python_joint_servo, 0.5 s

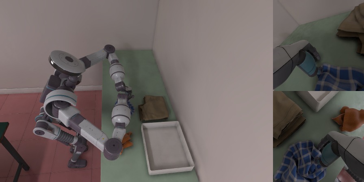R joints 108 45 -82 128 81 -92 162, 549 -35 64, -11 64 -76, 14 -75 -65, 26, tips 22 35 153, 30 82 154, 6 81 154. L joints 125 46 -109 128 56 -103 138, 613 197 25, -1 -1 -100, -57 -82 2, 33, tips 21 -31 153, 30 -85 154, 6 -85 154. Torso joints 351. Base. Camera 450 -1121 1371, 14 71 -69, 99 -13 6
right.servo_j([1.886, 0.785, -1.424, 2.234, 1.419, -1.597, 2.824])
right.gripper.move(0.026)
right.move_thumb(0.022, 0.035, 0.153)
right.move_index(0.030, 0.082, 0.154)
right.move_middle(0.006, 0.081, 0.154)
left.servo_j([2.177, 0.809, -1.898, 2.231, 0.984, -1.793, 2.403])
left.gripper.move(0.033)
left.move_thumb(0.021, -0.031, 0.153)
left.move_index(0.030, -0.085, 0.154)
left.move_middle(0.006, -0.085, 0.154)
torso.move(0.351)
base.move(0.000, 0.000, 0.000)

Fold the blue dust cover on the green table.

right.servo_j([1.888, 0.786, -1.421, 2.234, 1.423, -1.599, 2.821])
right.gripper.move(0.019)
right.move_thumb(0.022, 0.039, 0.153)
right.move_index(0.030, 0.078, 0.154)
right.move_middle(0.006, 0.077, 0.154)
left.servo_j([2.174, 0.804, -1.896, 2.233, 0.986, -1.797, 2.409])
left.move_thumb(0.021, -0.032, 0.153)
